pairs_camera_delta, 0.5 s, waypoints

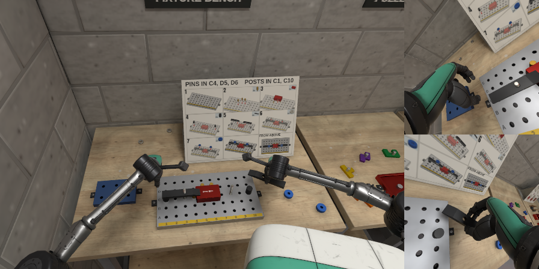R 254 165 965, -3 70 71, 43 -63 64, 22, tips 16 28 124, 24 65 125, 6 65 125, -10 42 56, -22 42 51. L -162 155 908, -6 70 71, 13 71 -69, 43, tips 15 -18 125, 24 -76 126, 7 -75 126, -10 -40 66, -21 -39 59. Base. Camera 888, 4 -70 -71

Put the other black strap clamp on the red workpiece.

R: position x=-118 y=+2 z=-38 rotation rx=+1.2 ry=-22.0 rz=-22.1 grip=-15 thumb thumb_x=+3 thumb_y=+30 thumb_z=-12 index index_x=-2 index_y=-15 index_z=-5 middle middle_x=+0 middle_y=-12 middle_z=-5 ring ring_x=+0 ring_y=+0 ring_z=+0 little little_x=+0 little_y=+0 little_z=+0 | L: position x=+0 y=+0 z=-1 grip=+1 thumb thumb_x=+0 thumb_y=+0 thumb_z=+0 index index_x=+0 index_y=+0 index_z=+0 middle middle_x=+0 middle_y=+0 middle_z=+0 ring ring_x=+0 ring_y=+0 ring_z=+0 little little_x=+0 little_y=+0 little_z=+0 | base forward=+0 left=+0 turn_left=+0.0
